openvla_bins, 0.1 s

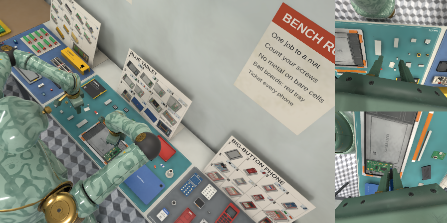R -245 148 1311, -15 53 84, 34 -77 54, 11. L -456 -18 1360, -15 53 84, -59 -73 35, 43. Base. Camera 1282, 15 -53 -84

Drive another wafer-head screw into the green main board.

128 128 128 128 128 128 0 128 128 128 128 128 128 100 128 128 128
